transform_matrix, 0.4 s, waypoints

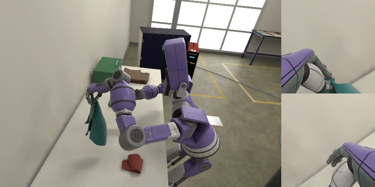R 493 -143 201, 47 81 -34, 87 -50 0, 70, tips 15 4 124, 21 89 126, 4 90 125, -12 89 122. L 564 109 423, 26 0 -97, -97 0 -26, 0, tips 14 -40 125, 22 -50 125, 2 -49 126, -13 -46 122. Base. Camera 318 872 991, -1 -84 -54, -99 -5 9
right matrix: 0.168 0.866 0.470 0.493 0.296 -0.499 0.814 -0.143 0.940 0.003 -0.341 0.201; gripper: 0.070; thumb: 0.015 0.004 0.124; index: 0.021 0.089 0.126; middle: 0.004 0.090 0.125; ring: -0.012 0.089 0.122
left matrix: 0.001 -0.966 0.260 0.564 -1.000 0.000 0.002 0.109 -0.002 -0.260 -0.966 0.423; gripper: 0.000; thumb: 0.014 -0.040 0.125; index: 0.022 -0.050 0.125; middle: 0.002 -0.049 0.126; ring: -0.013 -0.046 0.122
base: 0.000 0.000 0.000

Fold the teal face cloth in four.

right index: 0.021 0.088 0.125
left thumb: 0.020 -0.077 0.105; index: 0.018 -0.027 0.114; middle: 0.005 -0.037 0.119; ring: -0.013 -0.047 0.122
